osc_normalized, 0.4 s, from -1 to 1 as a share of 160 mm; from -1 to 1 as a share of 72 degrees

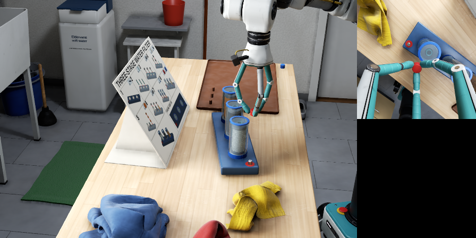R 580 197 1003, -1 0 -100, -7 -100 0, 16, tips 0 -13 199, 12 8 199, -13 8 199. Base. Camera 1021 1438 1642, -16 -88 -46, -98 18 0

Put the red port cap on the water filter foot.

[0.045, 0.109, -0.470, -0.001, 0.002, 0.030, 0.99, 0.000, 0.000, 0.000, -0.003, 0.008, -0.004, -0.007, -0.003, 0.001, 0.000, 0.000, 0.000]
